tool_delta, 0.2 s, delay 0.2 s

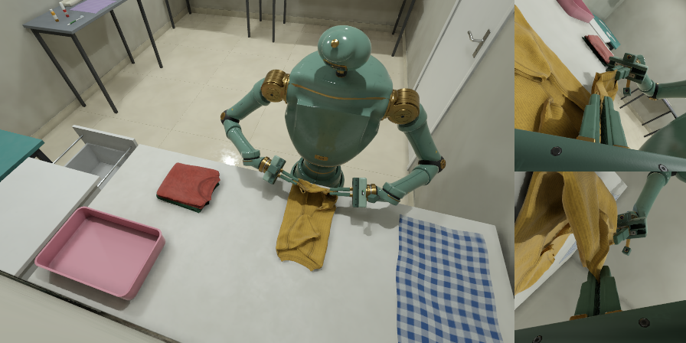R 124 857 634, 85 13 -52, 49 -58 65, 3. L 266 861 583, -97 15 17, 5 -58 81, 4. Base. Camera 964, -3 78 63, 100 3 0

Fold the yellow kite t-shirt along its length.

R493464510504509534497 L508462509504492467496 B500500500
